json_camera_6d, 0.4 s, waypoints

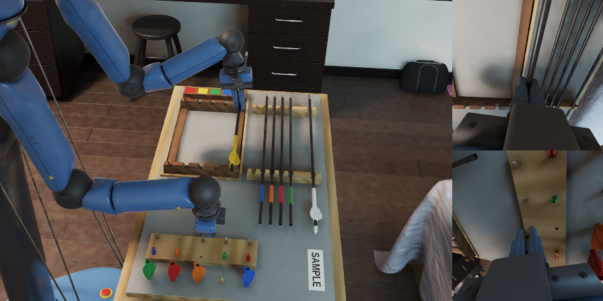R -46 209 1593, 1 51 86, -8 86 -51, 9. L 44 -144 1923, 13 79 60, 99 -5 -15, 8. Base. Camera 1229, 1 -79 -61
{"right": {"position": [-0.046, 0.209, 1.593], "rotation": [0.997, 0.061, -0.049, -0.078, 0.857, -0.510], "gripper": 0.009}, "left": {"position": [0.044, -0.144, 1.923], "rotation": [0.086, -0.607, 0.790, 0.988, -0.051, -0.147], "gripper": 0.008}, "base": [0.000, 0.000, 0.000]}

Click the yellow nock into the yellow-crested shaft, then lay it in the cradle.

{"right": {"position": [-0.024, 0.161, 1.607], "rotation": [0.997, 0.061, -0.054, -0.065, 0.995, -0.077], "gripper": 0.000}, "left": {"position": [0.043, -0.144, 1.923], "rotation": [0.086, -0.607, 0.790, 0.988, -0.051, -0.147], "gripper": 0.000}, "base": [0.000, 0.000, 0.000]}
